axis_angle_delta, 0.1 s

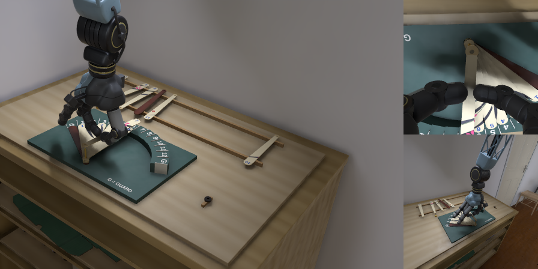R 571 -41 855, -1 7 -100, 2 100 7, 6, tips 0 -16 158, 30 111 167, 0 13 160, -30 114 166. Camera -65 -796 1472, 69 49 -52, 61 -79 7

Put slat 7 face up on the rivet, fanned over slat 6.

position: 0.0 0.0 -0.1; rotation: 0.12 0.17 -0.98 0.2; gripper: 0.0; thumb: 0.0 0.2 -0.1; index: 0.0 0.0 0.0; middle: 0.0 -0.4 -0.2; ring: 0.0 0.2 -0.2
